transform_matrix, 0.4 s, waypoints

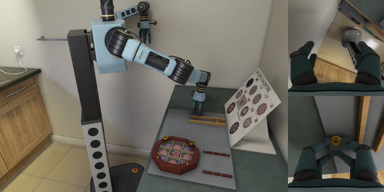R 511 -113 26, -7 6 -100, -64 -77 0, 19, tips 19 -18 130, 19 18 130, -19 7 127, -19 -7 127. L 322 360 375, 0 0 -100, 0 -100 0, 106, tips 19 61 131, 19 -61 131, -19 -61 131, -19 61 131. Base. Camera -32 -1072 662, 20 87 -44, 97 -24 -4
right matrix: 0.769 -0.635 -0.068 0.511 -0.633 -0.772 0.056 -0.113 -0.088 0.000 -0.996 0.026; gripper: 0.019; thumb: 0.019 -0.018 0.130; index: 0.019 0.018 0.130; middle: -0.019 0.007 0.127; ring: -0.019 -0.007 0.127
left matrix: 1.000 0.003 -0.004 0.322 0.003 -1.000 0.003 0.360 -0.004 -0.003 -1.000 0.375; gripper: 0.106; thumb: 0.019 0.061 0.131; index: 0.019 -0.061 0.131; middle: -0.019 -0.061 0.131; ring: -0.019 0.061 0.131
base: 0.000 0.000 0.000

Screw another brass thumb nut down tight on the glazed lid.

right matrix: 0.769 -0.635 -0.068 0.511 -0.633 -0.772 0.055 -0.115 -0.087 0.001 -0.996 0.032; gripper: 0.004; thumb: 0.019 -0.010 0.128; index: 0.019 0.006 0.126; middle: -0.019 0.004 0.127; ring: -0.019 -0.004 0.127
left matrix: 1.000 0.008 -0.004 0.322 0.008 -1.000 0.004 0.360 -0.004 -0.004 -1.000 0.376
base: 0.000 0.000 0.001
